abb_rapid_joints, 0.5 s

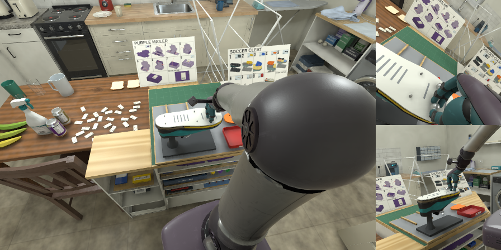R joints -10 2 -31 123 13 20 -16, 455 -116 229, -1 0 -100, 97 -26 -1, 10, tips 16 34 124, 24 58 125, 5 59 125, -10 43 56, -22 42 51. Torso joints 751. Base. Camera 16 129 753, 62 -20 -76, -31 -95 0
MoveAbsJ [-10.4,2.2,-30.9,122.6,12.9,19.5,-16.1], vmax, fine, tool0;
g_MoveTo 9.5;
Set_thumb [15.7,34.1,124.0];
Set_index [23.8,57.9,125.3];
Set_middle [5.4,59.3,125.3];
Set_ring [-10.1,42.6,56.0];
Set_little [-21.9,41.9,51.1];
Set_torso [750.8];
Set_base [0.0,0.0,0.0];

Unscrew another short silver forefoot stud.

MoveAbsJ [4.9,8.8,-27.4,116.1,51.2,42.7,-85.5], vmax, fine, tool0;
g_MoveTo 0.0;
Set_thumb [14.8,43.7,121.2];
Set_index [22.7,52.8,124.1];
Set_middle [5.5,54.1,123.1];
Set_ring [-10.2,42.8,55.7];
Set_little [-21.5,41.9,51.1];
Set_base [0.0,-0.1,0.0];
